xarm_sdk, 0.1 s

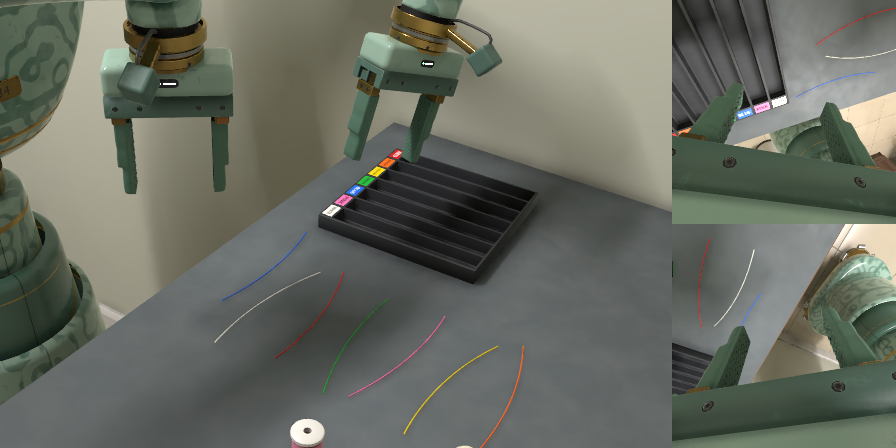R 460 -10 154, 0 0 -100, -69 -72 0, 71. L 530 232 115, -6 -29 -95, -28 -91 30, 75. Camera 1014 -480 579, -51 66 -55, 78 63 4
right.set_servo_cartesian([460.0, -9.7, 154.3, 179.8, -0.1, -43.7])
right.set_gripper_position(549)
left.set_servo_cartesian([530.0, 232.1, 115.1, 162.6, -1.4, -16.4])
left.set_gripper_position(580)

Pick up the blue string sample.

right.set_servo_cartesian([465.2, -0.9, 138.7, 180.2, -0.3, -53.2])
right.set_gripper_position(503)
left.set_servo_cartesian([535.8, 230.3, 122.2, 159.1, -2.6, -20.3])
left.set_gripper_position(533)
